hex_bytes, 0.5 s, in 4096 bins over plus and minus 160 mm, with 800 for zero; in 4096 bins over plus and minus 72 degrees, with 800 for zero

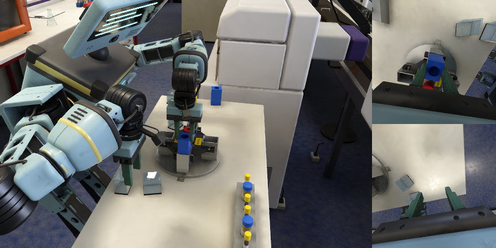R -133 531 627, 0 100 1, -19 1 -98, 55. L 3 580 875, 1 100 0, -99 1 17, 36. Base. Camera 727, 1 52 86, 100 -1 0

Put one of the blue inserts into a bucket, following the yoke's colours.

8008008008008008007F07F580E9DE800800800C33800800800
